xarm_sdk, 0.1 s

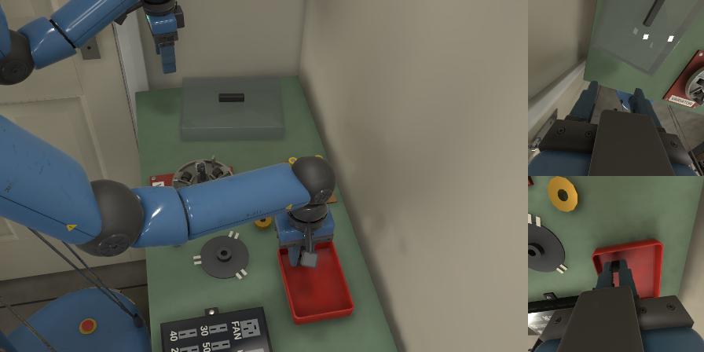R 561 -163 40, 0 0 -100, 99 -13 0, 14. L 430 330 162, 0 0 -100, 0 -100 0, 60. Base. Camera 295 -640 908, 24 60 -76, 94 -33 3
right.set_servo_cartesian([561.4, -162.7, 39.8, -179.8, -0.2, 82.3])
right.set_gripper_position(124)
left.set_servo_cartesian([430.1, 330.1, 162.3, -180.0, 0.0, 0.0])
left.set_gripper_position(543)
base.move(0.0, 0.0, 0.0)

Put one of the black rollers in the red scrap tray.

right.set_servo_cartesian([562.0, -162.2, 32.7, -180.3, -0.1, 82.3])
right.set_gripper_position(260)
left.set_servo_cartesian([430.0, 330.1, 162.3, -180.0, 0.0, 0.0])
base.move(0.0, -0.2, 0.0)
